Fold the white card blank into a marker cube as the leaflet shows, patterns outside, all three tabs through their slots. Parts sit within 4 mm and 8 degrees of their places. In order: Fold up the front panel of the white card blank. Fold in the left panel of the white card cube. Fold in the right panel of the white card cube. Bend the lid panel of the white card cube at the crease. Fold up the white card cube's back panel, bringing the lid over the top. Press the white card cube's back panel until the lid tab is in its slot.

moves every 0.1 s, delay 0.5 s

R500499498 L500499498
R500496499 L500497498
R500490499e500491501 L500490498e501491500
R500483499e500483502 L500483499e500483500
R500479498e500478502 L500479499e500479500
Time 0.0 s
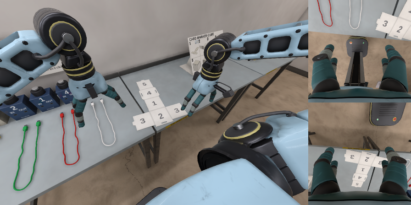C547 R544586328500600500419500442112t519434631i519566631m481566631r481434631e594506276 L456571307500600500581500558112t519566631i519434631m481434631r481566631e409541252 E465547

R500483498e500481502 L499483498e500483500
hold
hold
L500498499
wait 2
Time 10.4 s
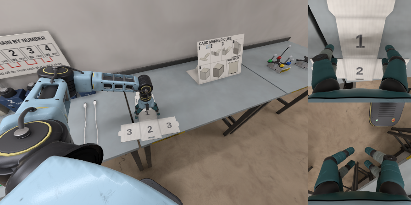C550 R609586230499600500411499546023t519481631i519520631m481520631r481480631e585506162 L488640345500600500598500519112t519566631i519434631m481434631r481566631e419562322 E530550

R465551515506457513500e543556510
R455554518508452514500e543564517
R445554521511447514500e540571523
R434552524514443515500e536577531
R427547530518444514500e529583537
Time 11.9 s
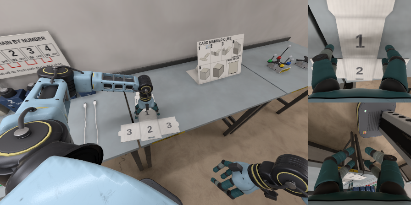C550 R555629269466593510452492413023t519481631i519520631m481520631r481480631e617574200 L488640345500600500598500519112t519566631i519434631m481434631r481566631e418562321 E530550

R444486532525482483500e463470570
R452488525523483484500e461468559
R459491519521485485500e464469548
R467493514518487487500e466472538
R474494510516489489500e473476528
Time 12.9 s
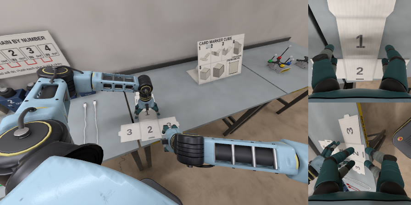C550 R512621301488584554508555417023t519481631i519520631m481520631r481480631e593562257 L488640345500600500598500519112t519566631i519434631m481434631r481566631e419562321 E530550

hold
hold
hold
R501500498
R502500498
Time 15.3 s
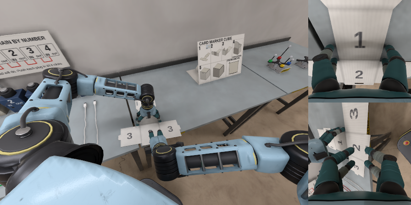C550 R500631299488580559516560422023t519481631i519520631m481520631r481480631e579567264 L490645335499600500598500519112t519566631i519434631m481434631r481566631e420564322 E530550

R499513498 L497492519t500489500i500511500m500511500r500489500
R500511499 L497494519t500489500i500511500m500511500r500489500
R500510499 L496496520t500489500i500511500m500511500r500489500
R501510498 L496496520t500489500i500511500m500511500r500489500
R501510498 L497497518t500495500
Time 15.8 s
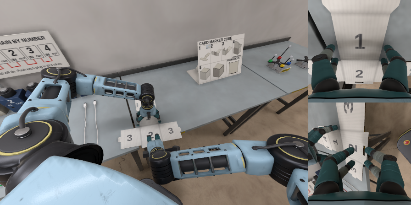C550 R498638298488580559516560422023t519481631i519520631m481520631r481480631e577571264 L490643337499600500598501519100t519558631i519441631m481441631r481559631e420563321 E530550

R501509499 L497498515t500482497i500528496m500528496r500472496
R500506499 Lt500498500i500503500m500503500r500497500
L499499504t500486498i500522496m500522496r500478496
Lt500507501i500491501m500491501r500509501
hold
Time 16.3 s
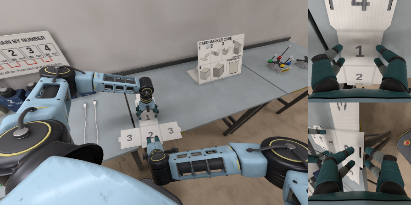C550 R498643298488580559516560422023t519481631i519520631m481520631r481480631e576574263 L488641345499600499598501519069t519541631i519457631m481457631r481543631e420562322 E530550

Li500487501
Lm500493500r500507500
hold
hold
hold
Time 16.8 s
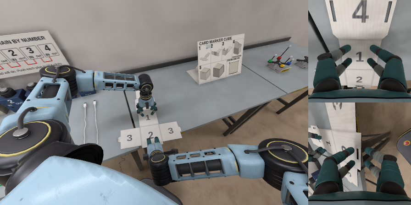C550 R497645298488580559516560422023t519481631i519520631m481520631r481480631e576575263 L488641348499600500598501519045t519533631i519471631m481471631r481529631e420562322 E530550

hold
L501499498
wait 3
R499502503 L501504499
R498504506 L501508499
R498504509500501500500e495499502 L500512500
R498502509e495497503 L500512500
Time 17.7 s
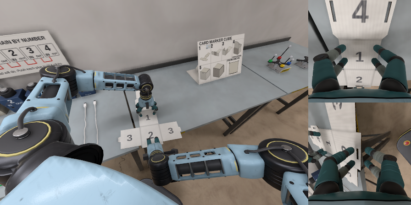C550 R497645298488580559516560422023t519481631i519520631m481520631r481480631e576575263 L488641348499600500598501519061t519539631i519461631m481461631r481539631e420562322 E530550

R499496507 L500508499
R499491503
R500484501
R500480501
R500474503
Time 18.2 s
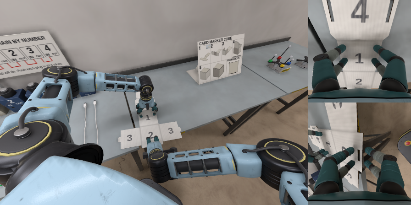C550 R497646301489580559515560421023t519481631i519520631m481520631r481480631e574575263 L488644348499600500598501519061t519539631i519461631m481461631r481539631e421563322 E530550

R499469505
R499464509i500499499m500499499
R498461514t500505500r500506500
R496461519499500500500e500477506
R495463523498500500500t500506500i500499500m500499500
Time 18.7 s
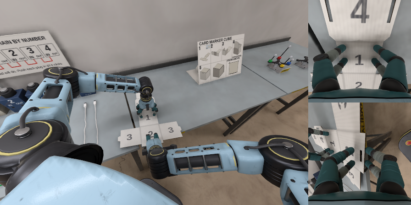C550 R497640302489580559515560421024t519481631i519520631m481520631r481480631e575572264 L488645349500600500598500519061t519539631i519461631m481461631r481539631e421563322 E530550

R495467526497500500500t500506500i500499500m500499500r500506500
R495471528496500500500t500503499i500496499m500496499r500504498
R495476529496500499500t500511495i500481493m500481493r500518492
R494480529496499499500t500519488i500466482m500466482r500530480
R495485527496500499500t500524484i500460473m500460473r500536472 Lr500500501
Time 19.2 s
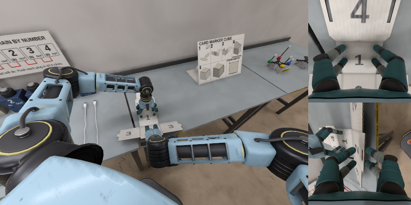C550 R495626308489581558515559421019t519485631i519520631m481520631r481485631e575564266 L488645349500600500598500519061t519539631i519461631m481461631r481539631e421563322 E530550

R495489525497500500500t500519489i500471480m500469479r500528479
R496493522497500500500t500512493i500479487m500477486r500520486
R497495519t500492505i500506505m500510504r500490506
R498497513t500491505m500510504r500489505
Ri500506504
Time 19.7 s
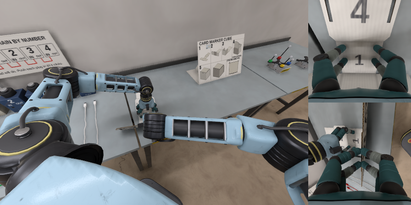C550 R493617319490584553516554417000t519497626i519507626m481509627r481499626e571559269 L488645349500600500598500519061t519539631i519461631m481461631r481539631e421563322 E530550

R500503502500500500500t500499500i500502501m500499500r500500499
R501506500t500512493i500487492m500479490r500519489
R501509499t500521487i500475483m500466480r500531479
R501509499t500519488i500476483m500470480r500528480
Rt500512494i500486492m500482490r500517490
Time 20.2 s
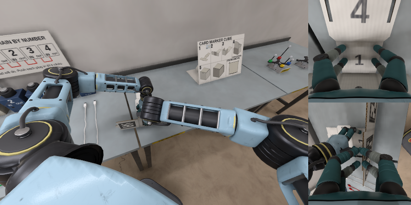C550 R492615327490586550516551416002t519489631i519508629m481516631r481491630e568558270 L488645349500600500598500519062t519539631i519461631m481461631r481539631e421563322 E530550

Rt500505497i500496498m500491495r500508496 Lr500501500
R501505499t500499500i500506503m500503501r500497502
Rt500496502i500511505m500508503r500491504
hold
Rm500508502r500491503
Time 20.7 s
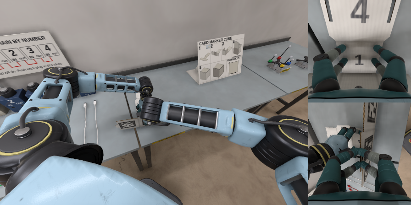C550 R492617327490586551516551416000t519493628i519502624m481507627r481500625e567559270 L488645349500600500598500519062t519539631i519461631m481461631r481539631e421563322 E530550

Rt500502499i500508504m500499499r500499500
Ri500508505
Rt500504498i500507504m500494498r500505498
Rt500501500i500510506m500499500r500502500
Rt500500501i500512506m500501501r500500501
hold
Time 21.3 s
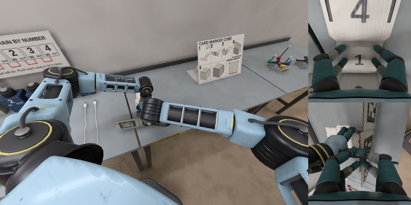C550 R492617327490586551517552416000t519488630i519501623m481515629r481492629e567559270 L488645349500600500598500519062t519539631i519461631m481461631r481539631e421563323 E530550

Rt500502499i500510506m500499501r500502500 Lt500499500
R500503501t500503498i500508505m500497499r500505499 L500494499
R500503502 L500483499t500497500i500503500m500503500r500498500
R500503502t500501500i500511507m500501501r500501501 L497469499500500499500t500495500i500505500m500505500r500495500
R500503501t500500501r500501500 L492458498499500497500t500495500i500505500m500505500
L481452494497501493500t500495500i500505500m500505500r500495500
Rt500501499 L469447491495501488500t500495500i500505500m500505500r500495500
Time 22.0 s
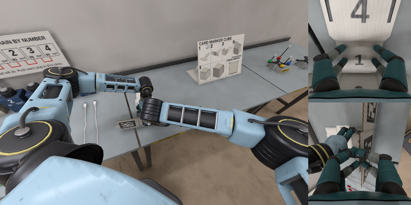C550 R492617327490586551517552416000t519489630i519501623m481511629r481494629e567559270 L488644349500600500598500519061t519539631i519461631m481461631r481539631e421563322 E530550

Rt500504498i500507505m500496498r500505498 L456448487493501485500t500495500i500505500m500505500r500495500
Rm500496498 L448452483491502483500t500495500i500505500m500505500r500495500
Rt500501500i500510506m500499500r500501500 L446460474489502484500t500495500i500505500m500505500r500495500
Rm500502501 L448468463488503486500t500495500i500505500m500505500r500495500
Rm500502501 L455476450488503489500t500495500i500505500m500505500r500495500
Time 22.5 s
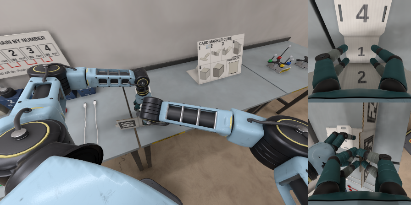C550 R491617328490586551516552416000t519489631i519501624m481512630r481493630e566559270 L483629347506600498598494519049t519532631i519467631m481467631r481534631e411558318 E530550

L464482440488503491500t500495500i500505500m500505500r500494500e468490442
L478490436489503494500t500495500i500505500m500505500r500494500
Rt500502499 L493496437490503496500t500495500i500505500m500505500r500494500
L504507444492502499500t500495500i500505500m500505500r500494500
L510517453493501502500t500495500i500505500m500505500r500494500
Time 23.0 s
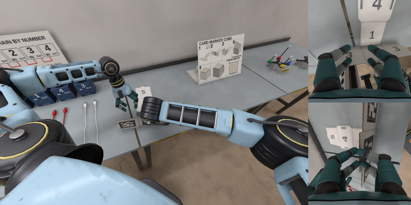C550 R492617328490586551516552416000t519489630i519501624m481510629r481493630e567559270 L464614336526595485596477518035t519524631i519474631m481474631r481527631e391550296 E530550

L509526469t500495500i500505500m500505500r500494500
L505531485t500495500i500505500m500505500r500494500
L500530501t500495500i500505500m500505500r500494500
L496526513501500499500t500495500i500505500m500505500r500494500
L490517525503500497500t500495500i500505500m500505500r500494500
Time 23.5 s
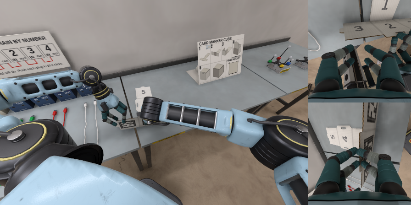C550 R492617328490586551516552416000t519489630i519501624m481511629r481493630e567559270 L460613313530592474595474518020t519517631i519481631m481481631r481518631e385548282 E530550

Rr500502499 L486509534505499495500t500495500i500505500m500505500r500494500
L487502541506499492500t500495500i500505500m500505500r500494500
L491500545507499490500t500496500i500505500m500505500
L499499547508498487500i500505500m500505500
Rt500502499i500510506 L507499547509497485500t500497498i500504498m500504498r500495498
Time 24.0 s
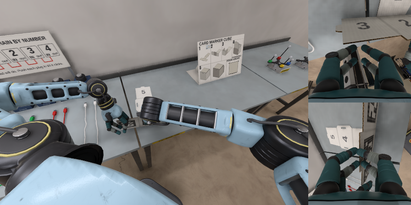C550 R492617328490586551516552416000t519489630i519501624m481511629r481493630e567559270 L460624313530591472595475518006t519509631i519488631m481488631r481510631e386549285 E530550

L517498543508497485500t500485492i500522488m500522488r500477487
L525498538507497486500t500476484i500534475m500534475r500465474
L534499532503500490500t500471480i500541466m500540466r500459464
L540499528497503493500t500476483i500536471m500536472r500464470
L543500521490506497500t500482489i500529480m500528481r500472479
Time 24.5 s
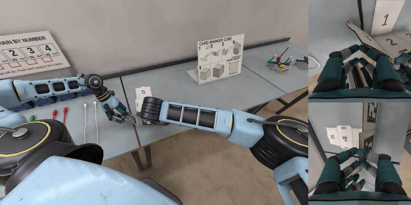C550 R492617328490586551516552416000t519489630i519501624m481511629r481493630e567559270 L458625331543588480590460517000t518505632i519492632m481492632r481506632e387549288 E530550

L544501514485509501500t500489493i500520487m500519487r500480486
L543502505482510505500t500495497i500511494m500510494r500489493e545510550
L540503497480510508500t500501499i500502498m500501498r500499498e548509545
L535502492481508509500t500501500i500501499m500501499
Ri500510506 L530502488484506509500
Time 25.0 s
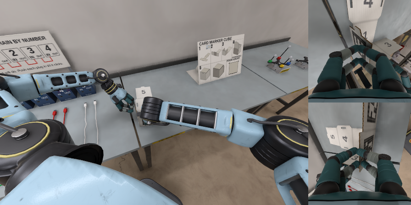C550 R492617328490586551516552416000t519489630i519501624m481511629r481493630e567559270 L471624344555581480584448516000t518502630i519493631m481494630r481503631e394553301 E530550

L526502486488505507500m500502499r500499499
L522502485491504505500
L519502485494502503500
L516501486496501502500
L511501489
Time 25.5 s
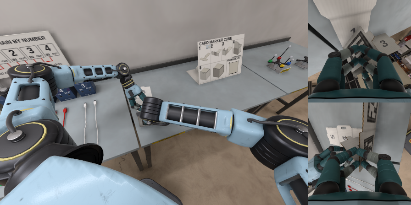C550 R492617327490586551516552416000t519489630i519501624m481511629r481493630e567559270 L485626343544577453590460518000t518506630i519492630m481491630r481504630e411557317 E530550

L506500493i500503499
L503500496499500500500
Lt500498499
Rr500501500
hold
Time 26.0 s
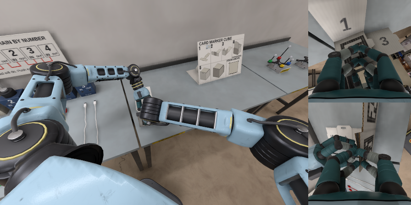C550 R492617327490586551516552416000t519489630i519501624m481511629r481493630e567559270 L492626338538574445592466518000t518506630i519492630m481491630r481504629e417559321 E530550

hold
hold
hold
hold
Ri500509506
hold
hold
hold
Lm500503499
Lr500501501
Li500504499
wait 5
Lm500502499
hold
hold
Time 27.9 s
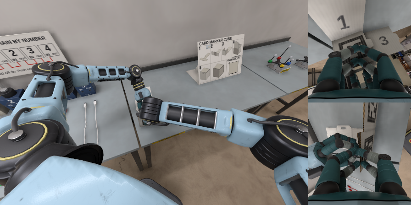C550 R492617327490586550516551416000t519489630i519501624m481511629r481494629e567559270 L493626338538574444592466518000t518505630i519492631m481490630r481503628e418559321 E530550

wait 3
Rt500503500 L499500499
L492499505502500499500
L484498512505499498500
Rt500503499 L475497517510496496500m500503499
Ri500509506m500499500 L469496518514494493500
Rr500502500 L467496515518493491500m500503499
L466496510519492491500
L466496505519492492500r500499499
Rr500502499 L466496500517491494500m500503499
L468497496514493497500r500498499
L471495493510494499500
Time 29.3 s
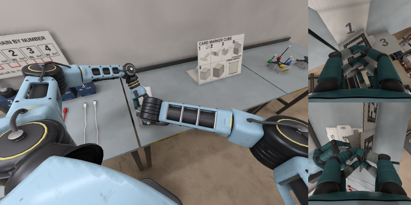C550 R492617327490586551516552416000t519489631i519500624m481511629r481494630e567559270 L485626343544577454590459518000t518505630i519492631m481490630r481505630e409557316 E530550

L478484492507496500500m500503499
Rt500502499 L486471494504498501500
Ri500510505 L498464500501499504500
L512465507498500507500
L529474517495501513500m500503499
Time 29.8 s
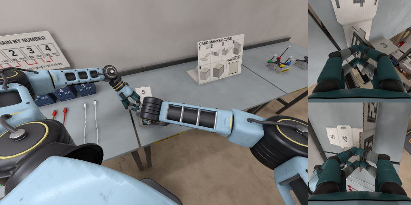C550 R492617328490586551516552416000t519489631i519500625m481510629r481494630e567559270 L472624345555581479584448516000t518505630i519492631m481491630r481505629e394553301 E530550

L544485525492502518500
L556492530490502521500r500497499e565503568
L563496529489503522500
L567497520489503522500
L570498508489504521500
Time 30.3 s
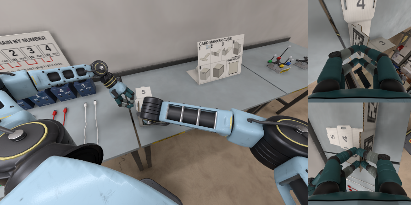C550 R492617328490586551516552416000t519489631i519500624m481510629r481494630e567559270 L470614345551584483586451517000t518505630i519492631m481491630r481505629e394552300 E530550

L572498494490503519500
L571499484492503515500m500504499
L569500474496504508500
L565501466500507502500
L557501456504511497500
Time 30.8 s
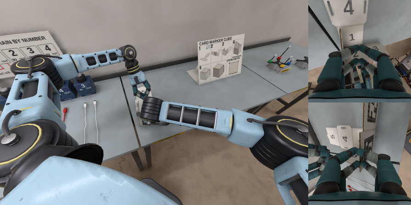C550 R492617327490586551516552416000t519489631i519500624m481510629r481494630e567559270 L491611355526591468596479518000t518506630i519492631m481491630r481505630e423553324 E530550

L548501448507514495500r500497499e519497500
L533502440508517494500e507496500
L519505437508518496500e501495500
Rt500502499 L509512443506514497500
L503520454504509499500
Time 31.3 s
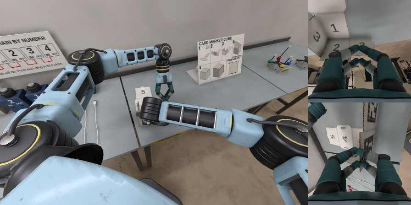C550 R491617327490586551516552416000t519489631i519500624m481510629r481494630e566559270 L518611347510591459599495512000t518506630i519492631m481492630r481505630e448553330 E530550

Ri500510505 L501528471
L500531486
L500529501
L500523514499498499500
L500515527497495499500
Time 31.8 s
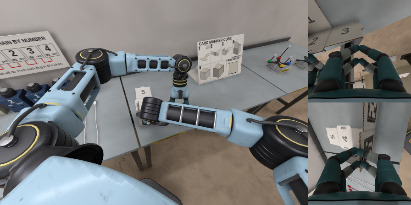C550 R491617328490586551516552416000t519489631i519500624m481510629r481494630e566559270 L529614326507594467599490491000t518506630i519492631m481492630r481505630e450553330 E530550

L500507538496492499500
L496502543495489500500
L491499545495487502500
L483499544495488503500
L477499542495489504500
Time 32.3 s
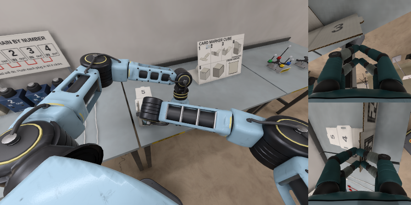C550 R491617328490586551516552416000t519489631i519500624m481510629r481494630e566559270 L529624323506594467599490489000t518506630i519492631m481492630r481505630e451557330 E530550

L470499537496490504500
L465499531496491504500
L460499523497492504500i500503499
L456499515496493504500
L453500507496495503500
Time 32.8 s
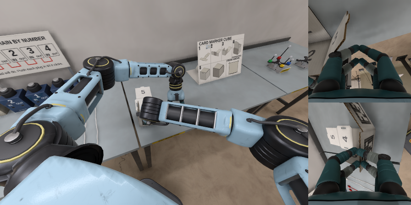C550 R491617328490586551517552416000t519489631i519500624m481510629r481494630e566559270 L526625340510592462599491505000t518506630i519493631m481492630r481505630e452559330 E530550

L453501499496497502500
L456502492496499500500i500503498
L460502487495500499500
L466502482494500498500
L472503478494500498500e470498491
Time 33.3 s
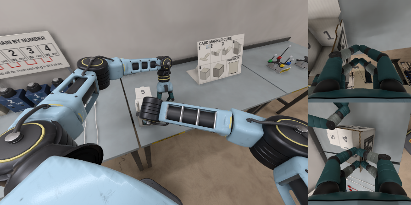C550 R491617328490586551517552416000t519489631i519500624m481510629r481494630e566559270 L511624351510590458598497517000t518506630i519493631m481492630r481505630e443559329 E530550

L478503478494500498500i500503499
L483502479494500498500
L487501481494501499500
L490501483495501499500
L493500488
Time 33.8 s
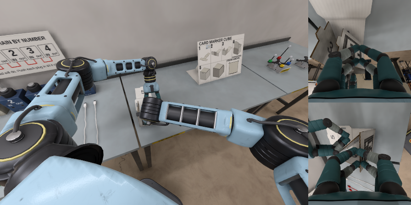C550 R491617327490586551517552416000t519489631i519500624m481510629r481494630e566559270 L495625347511587453598497519000t518506630i519492630m481492630r481505630e429559326 E530550

L496500493498500500500
Lm500502499
L500500498
hold
Lr500497499
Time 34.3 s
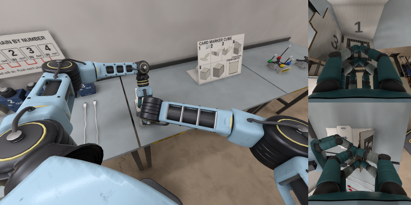C550 R491617327490586551517551416000t519489631i519500624m481510629r481494630e567559270 L489626339513584447598497519000t518506630i519492630m481492630r481505630e423558324 E530550

hold
hold
Lt500498500
hold
hold
hold
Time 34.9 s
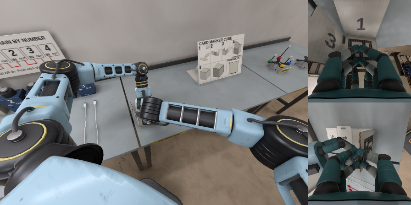C550 R492617327490586551517551416000t519489631i519500624m481510630r481494630e567559270 L488626338513583446598497519000t518505630i519492631m481492630r481505630e422558324 E530550

Lt500498499
hold
hold
Lt500498499
hold
hold
hold
hold
hold
hold
hold
Ri500510506
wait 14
L501499501
L506499508503500500500
L513498517506500501500
L520497524507500502500
L525496527507500503500
L529496524507500503500
L532496519507499503500
L534496513
L535497508505500501500
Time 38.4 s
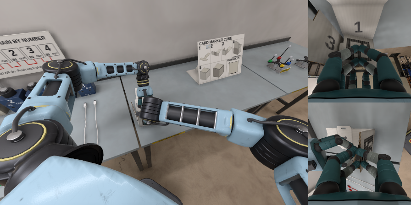C550 R492617328490586551517552416000t519489631i519500624m481510630r481494630e567559270 L491626343512585449598497519000t518505630i519492631m481492630r481505630e426558325 E530550

L534498504504501500500
L532498500504502499500
L526492498503503498500
L520485497t500499500
L512473498502502498500t500504500i500498500m500498500r500503500
